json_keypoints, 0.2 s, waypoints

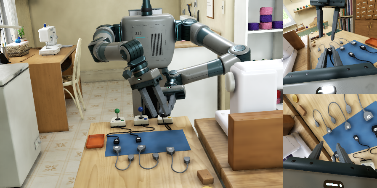R 835 -13 146, 9 35 -93, -67 -67 -32, 56. L 752 12 114, 91 -28 -30, -34 -93 -14, 21. Camera 2078 -112 587, -96 2 -28, 4 100 -6
{"right": {"points": [825.1, -55.7, 257.9, 860.9, 12.0, 158.0, 809.8, -38.7, 134.1]}, "left": {"points": [643.2, 46.4, 150.5, 745.4, -6.7, 111.1, 759.2, 31.3, 117.0]}}

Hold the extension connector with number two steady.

{"right": {"points": [830.2, -19.2, 229.4, 876.0, 35.1, 125.5, 848.4, -32.6, 105.6]}, "left": {"points": [662.8, 40.1, 137.8, 768.9, 6.5, 91.7, 773.7, 25.9, 93.1]}}
